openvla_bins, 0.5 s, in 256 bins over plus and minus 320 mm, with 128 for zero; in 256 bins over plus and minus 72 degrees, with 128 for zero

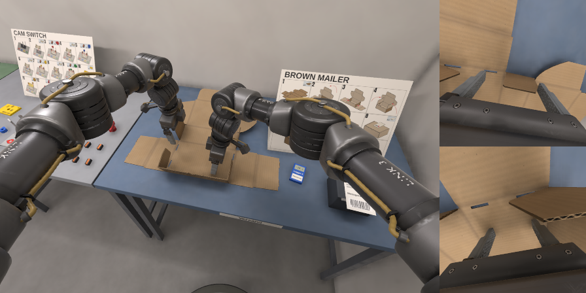R -13 57 778, -13 62 77, -21 75 -63, 78. L -166 -69 824, 3 49 87, 21 -85 48, 109. Base. Head 2 50. Camera 1465, 0 -65 -76

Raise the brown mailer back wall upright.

128 128 128 128 128 128 181 124 134 105 107 124 131 250 128 128 128 128 128
